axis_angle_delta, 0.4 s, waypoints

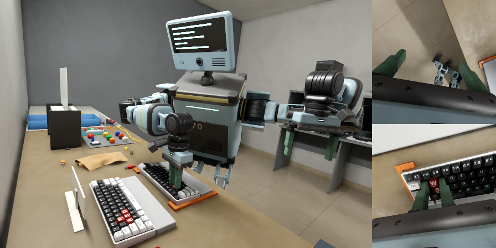R 514 51 49, 0 1 -100, -48 -88 -1, 22. L 401 432 208, 1 0 -100, 34 -94 0, 110. Base. Camera 1053 303 375, -90 -39 -20, -41 91 9

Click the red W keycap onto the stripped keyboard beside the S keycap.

right position: 0.0 0.0 0.3; gripper: 0.0
left position: 0.0 0.0 0.0
base: 0.0 0.0 0.0
